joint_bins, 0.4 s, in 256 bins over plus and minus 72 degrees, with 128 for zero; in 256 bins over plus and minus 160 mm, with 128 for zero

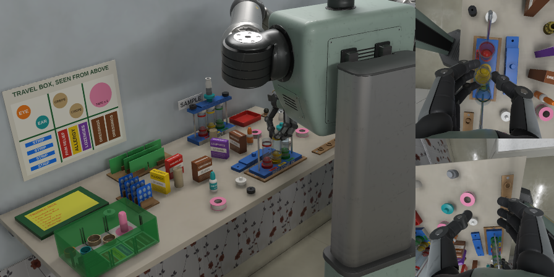R joints 105 43 -125 98 -64 7 -55, 540 -280 1039, 0 1 -100, -94 -33 -1, 47, tips 0 -33 145, 23 31 146, 0 31 147, -23 31 146. L joints 100 -23 -127 71 -77 33 17, 426 -44 1024, -18 38 -91, 94 34 -4, 27, tips 0 20 144, 23 -17 145, 0 -24 146, -23 -14 145. Torso joints 900. Base. Camera -948 741 1759, 84 -33 -42, -39 -92 -6

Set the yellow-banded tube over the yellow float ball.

128 128 128 128 128 128 128 95 128 128 128 128 128 128 128 128 128 128 128 128 128 128 128 128 128 128 128 24 128 128 128 128 128 128 128 128 128 128 128 128 128 128 128 128
